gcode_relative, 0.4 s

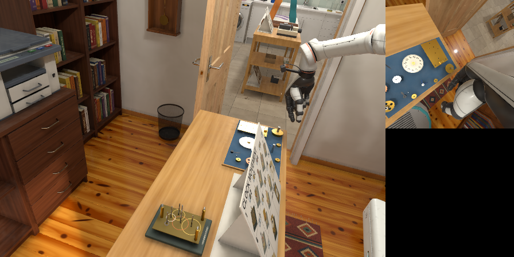R 473 -455 987, -37 37 -85, 39 -77 -51, 22, tips 21 36 176, 21 97 178, 9 62 106, -14 57 94, -31 55 84. Base. Camera 445 685 1537, 35 -77 -54, -87 -47 10

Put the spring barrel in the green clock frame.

G91 G1 X4.6 Y-6.6 Z-3.2 A-2.4 B-0.1 C-0.1 S22.3
